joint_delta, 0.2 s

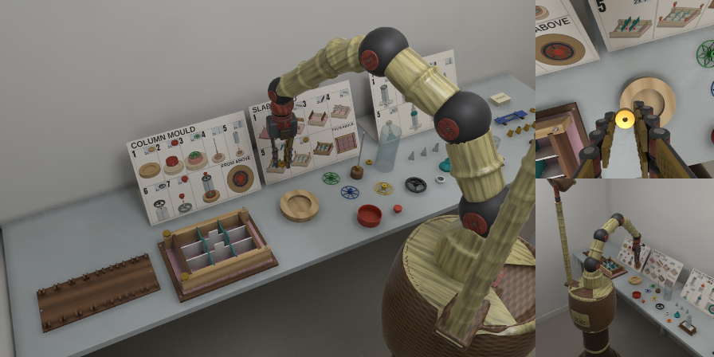R joints 7 34 29 72 -1 46 -150, 691 -87 204, -2 -1 -100, -60 -80 2, 23. Torso joints 423. Base. Camera -61 899 1317, 46 -56 -69, -77 -64 0

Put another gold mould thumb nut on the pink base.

R446514497487501497423477 B500500500
